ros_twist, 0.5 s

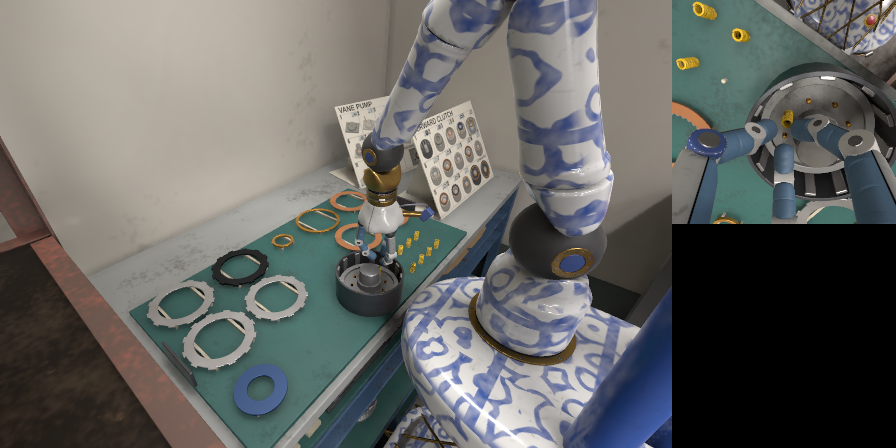R 353 -26 97, 1 -10 -99, -4 99 -10, 15, tips 0 -15 146, 13 8 146, -14 8 147. Base. Camera 40 482 562, 55 -63 -54, -76 -65 -1

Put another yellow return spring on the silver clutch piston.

twist: {linear: {x: -0.034, y: -0.079, z: 0.008}, angular: {x: 0.09, y: -0.03, z: -0.64}}
gripper: {position: 0.015}
thumb: {thumb_x: 0.000, thumb_y: 0.000, thumb_z: 0.000}
index: {index_x: 0.000, index_y: 0.000, index_z: 0.000}
middle: {middle_x: 0.000, middle_y: 0.000, middle_z: 0.000}
cmd_vel: {linear: {x: 0.000, y: 0.000}, angular: {z: 0.000}}
